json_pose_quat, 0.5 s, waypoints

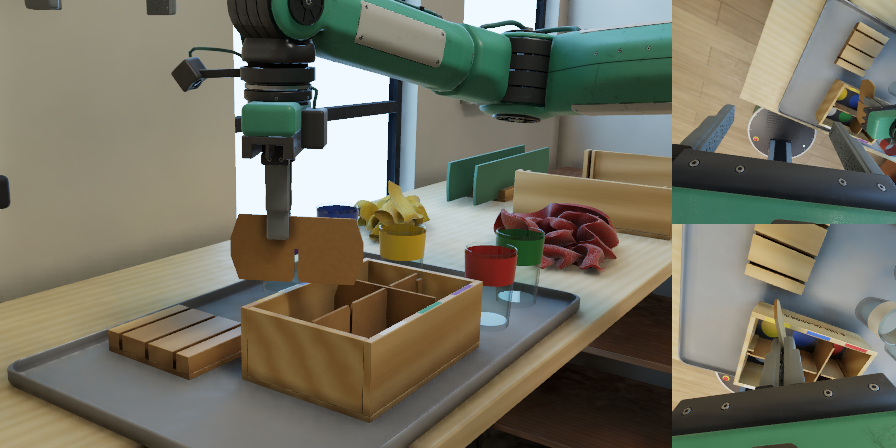R 588 -130 150, 0 0 -100, 28 -96 0, 2. L 602 92 355, 0 0 -100, 0 -100 0, 110. Base. Camera 255 534 331, 37 -90 -23, -92 -38 1
{"right": {"position": [0.588, -0.130, 0.150], "rotation": [0.001, 0.990, 0.143, 0.000], "gripper": 0.002}, "left": {"position": [0.602, 0.092, 0.355], "rotation": [0.000, -1.000, 0.000, 0.001], "gripper": 0.110}, "base": [0.000, 0.000, 0.000]}

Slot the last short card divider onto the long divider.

{"right": {"position": [0.535, -0.142, 0.144], "rotation": [0.001, 0.994, -0.113, -0.002], "gripper": 0.000}, "left": {"rotation": [0.001, -1.000, 0.000, 0.001]}}
